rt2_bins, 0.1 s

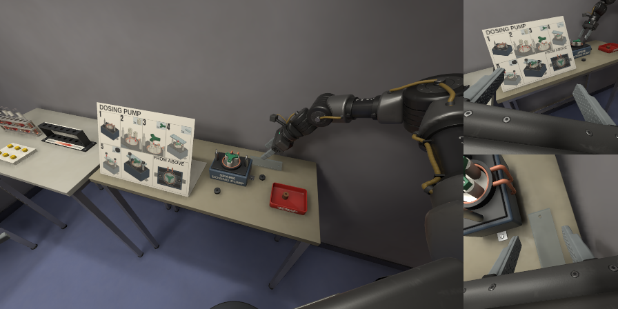R 643 -300 942, 31 45 -84, 83 -56 0, 66. L 446 467 1083, 63 -76 -15, -76 -56 -34, 110. Head -14 44. Camera 129 -20 1469, 70 -17 -70, -24 -97 0

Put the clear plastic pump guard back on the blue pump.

0 128 128 120 129 128 132 102 128 128 128 128 128 128 0 128 128
